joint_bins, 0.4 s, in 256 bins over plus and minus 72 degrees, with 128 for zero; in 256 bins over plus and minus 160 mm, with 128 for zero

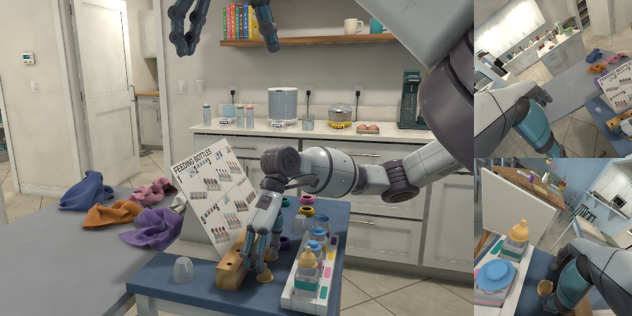R joints 66 29 -44 98 66 -76 -27, 708 -24 58, -1 0 -100, 31 95 0, 58, tips 21 18 153, 30 97 154, 6 97 154. L joints 121 46 -56 104 72 -104 49, 716 213 567, 0 0 -100, -100 0 0, 119, tips 22 14 152, 30 -130 154, 6 -130 154. Torso joints 465. Base. Camera 529 785 535, 29 -93 -25, -96 -29 -2

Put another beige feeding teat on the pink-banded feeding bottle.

128 128 128 127 128 128 127 126 128 128 128 128 128 128 128 128 128 128 128 128 128 128 128 128 255 128 128 128 128 128 128 128 128 128 128 128 128 128
